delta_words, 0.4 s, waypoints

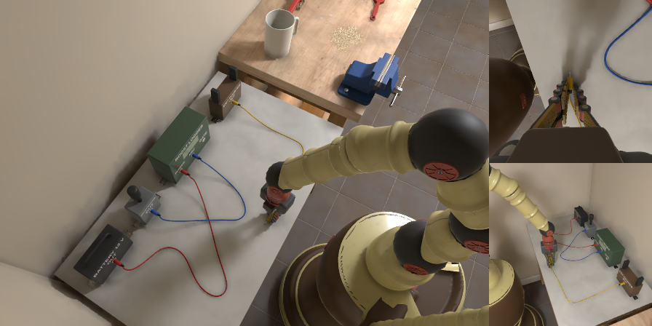R 102 1068 369, 0 100 0, -77 0 64, 10. Base. Camera 1087, 1 89 46, 100 -1 0

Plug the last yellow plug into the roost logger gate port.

R left 13 up 58 away 18 tipaway 3 cw 13 tipleft 6 close 10 B500500500
